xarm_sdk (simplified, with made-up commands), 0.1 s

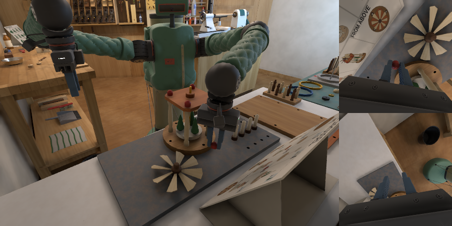R 817 -489 1070, 0 0 -100, -99 -10 0, 35. L 977 -89 909, 1 0 -100, -63 -78 -1, 20. Camera 1395 -320 1287, -85 18 -50, 22 98 -2
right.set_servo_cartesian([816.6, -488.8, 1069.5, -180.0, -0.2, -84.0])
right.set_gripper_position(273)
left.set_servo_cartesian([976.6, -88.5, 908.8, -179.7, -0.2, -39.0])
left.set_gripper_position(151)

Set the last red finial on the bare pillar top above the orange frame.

right.set_servo_cartesian([816.6, -488.8, 1069.6, -180.0, -0.2, -84.0])
left.set_servo_cartesian([950.0, -81.5, 970.2, -179.9, -0.1, -39.0])
left.set_gripper_position(0)
